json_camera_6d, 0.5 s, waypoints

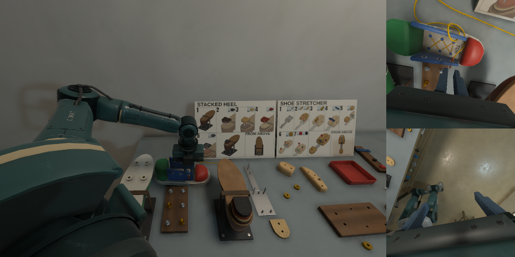R 455 258 -47, 0 83 56, 73 38 -56, 110. L -18 168 610, 0 83 57, 100 0 0, 14. Base. Head 43 34. Camera 587, 0 -83 -56
{"right": {"position": [0.455, 0.258, -0.047], "rotation": [0.681, -0.413, 0.605, 0.732, 0.384, -0.562], "gripper": 0.110}, "left": {"position": [-0.018, 0.168, 0.610], "rotation": [0.003, -0.565, 0.825, 1.000, 0.005, 0.000], "gripper": 0.014}, "base": [0.000, 0.000, 0.000], "head": [0.749, 0.600]}

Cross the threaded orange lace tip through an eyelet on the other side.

{"right": {"position": [0.455, 0.258, -0.047], "rotation": [0.681, -0.413, 0.605, 0.732, 0.384, -0.562], "gripper": 0.110}, "left": {"position": [-0.018, 0.203, 0.631], "rotation": [0.011, -0.564, 0.826, 1.000, 0.009, -0.007], "gripper": 0.014}, "base": [0.000, 0.000, 0.000], "head": [0.749, 0.600]}
